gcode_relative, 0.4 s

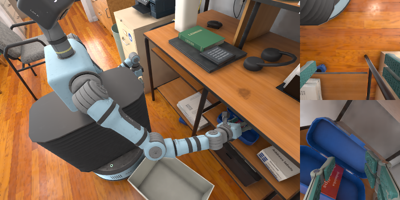R 609 -463 598, 95 9 -29, 25 -76 59, 60. L 356 212 449, 0 0 -100, 0 100 0, 120. Camera 89 -617 1247, 24 60 -76, 87 -47 -10

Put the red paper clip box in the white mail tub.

T1 G91 G1 X-5.2 Y1.5 Z-9.4 A13.7 B7.4 C-4.6 S59.6
